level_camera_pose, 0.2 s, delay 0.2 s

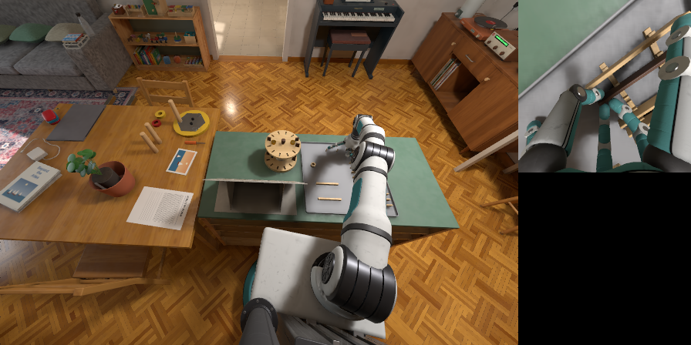R 534 904 677, 16 99 1, -4 2 -100, 14, tips 0 -15 146, 113 -37 129, 9 12 146, -9 12 146, -113 -37 129. Base. Camera 935, 0 86 51, 100 0 0
R634726419516599501496502400014t500500500i500500500m500500500r500500500l500500500 B500500500

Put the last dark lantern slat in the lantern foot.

R634727419516599501496502400014
